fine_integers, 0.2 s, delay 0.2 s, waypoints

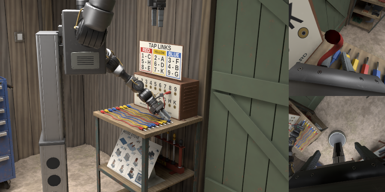R 378 -77 1444, 0 0 -100, 0 -100 0, 110. L 574 364 827, 62 -46 -64, -66 -74 -11, 30. Base. Camera 0 -1576 1510, 20 94 -26, 98 -21 2
37823,-7745,144413,-31413,-4,4,11000,57444,36394,82710,24702,-10096,12211,2981,0,0,0

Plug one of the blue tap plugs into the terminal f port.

37841,-7756,144409,-31411,-3,8,11000,57644,36580,82366,24698,-10102,12173,3000,59,0,-15
